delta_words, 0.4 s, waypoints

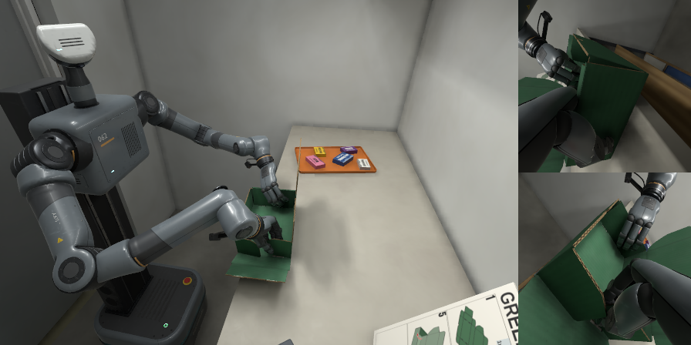R 17 601 547, 36 93 -8, 23 -1 97, 0, tips 15 37 123, 24 51 125, 6 50 122, -13 49 120. L 63 605 775, 59 79 -16, 24 2 97, 10, tips 17 -40 121, 25 -67 124, 6 -66 123, -14 -64 120. Base. Camera 1483, -1 53 85, 100 3 0

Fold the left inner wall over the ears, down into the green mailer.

R right 1 down 1 tipaway 0t506534483i498481491m500492495r500495498 L left 1 up 1 near 1 tipaway 0 close 10t504474487i499513497m500507499r500502499 B500500500
